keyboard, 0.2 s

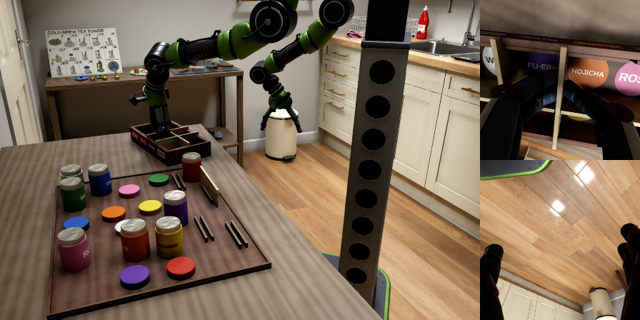R 160 538 1592, 7 99 14, -93 2 36, 126, tips 0 -75 146, 12 74 147, -12 74 147. L -247 435 1236, 7 99 -11, -56 14 81, 0, tips 0 9 144, 12 -7 146, -12 -7 146. Base. Camera 1308, 0 39 92, 100 0 0

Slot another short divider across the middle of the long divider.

L> thumb 0 23 16 index 0 -20 14 middle 0 -21 15
